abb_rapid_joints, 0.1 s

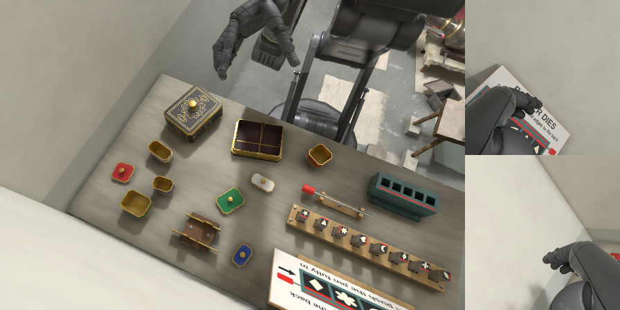R joints 29 9 2 143 -7 -101 92, 463 -266 1214, 87 39 -30, 37 -92 -10, 96, tips 15 -12 123, 21 106 124, 4 106 125, -13 107 122, -28 104 102. L joints 9 27 12 105 92 -47 34, 503 244 1104, 27 -96 1, -96 -27 -4, 96, tips 15 12 123, 21 -106 124, 4 -106 125, -13 -107 122, -28 -104 102. Torso joints 367. Base. Camera 789 -221 1580, -39 -9 -91, -29 96 3
T_ROB_R: MoveAbsJ [29.3,8.5,2.1,142.8,-6.7,-101.0,91.6], vmax, fine, tool0;
T_ROB_R: g_MoveTo 96.0;
T_ROB_R: Set_thumb [15.0,-12.0,123.1];
T_ROB_R: Set_index [21.1,105.7,124.2];
T_ROB_R: Set_middle [4.0,106.3,125.3];
T_ROB_R: Set_ring [-12.5,106.7,121.6];
T_ROB_R: Set_little [-28.1,104.4,102.2];
T_ROB_L: MoveAbsJ [8.7,26.6,11.9,104.5,92.3,-46.8,34.1], vmax, fine, tool0;
T_ROB_L: g_MoveTo 96.0;
T_ROB_L: Set_thumb [15.0,12.0,123.1];
T_ROB_L: Set_index [21.1,-105.6,124.2];
T_ROB_L: Set_middle [4.0,-106.2,125.3];
T_ROB_L: Set_ring [-12.6,-106.9,121.5];
T_ROB_L: Set_little [-28.1,-104.4,102.2];
Set_torso [366.5];
Set_base [0.0,0.0,0.0];

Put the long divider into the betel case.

T_ROB_R: MoveAbsJ [29.3,8.5,2.3,142.9,-6.6,-101.0,91.5], vmax, fine, tool0;
T_ROB_L: MoveAbsJ [8.6,26.6,11.8,104.7,92.2,-46.7,34.3], vmax, fine, tool0;
Set_base [6.6,11.3,5.2];
